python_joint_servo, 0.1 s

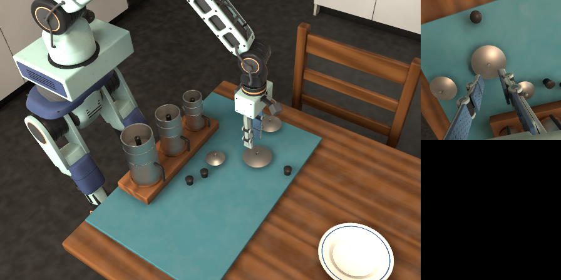R joints -14 50 0 92 -1 39 15, 553 129 100, -1 0 -100, -1 -100 0, 32. Torso joints 410. Base. Camera 1032 -655 1090, -43 53 -74, 82 57 -7
arm.servo_j([-0.236, 0.865, 0.009, 1.603, -0.013, 0.685, 0.259])
arm.gripper.move(0.032)
torso.move(0.410)
base.move(0.000, 0.000, 0.000)

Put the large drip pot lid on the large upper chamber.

arm.servo_j([-0.233, 0.915, 0.008, 1.559, -0.014, 0.666, 0.255])
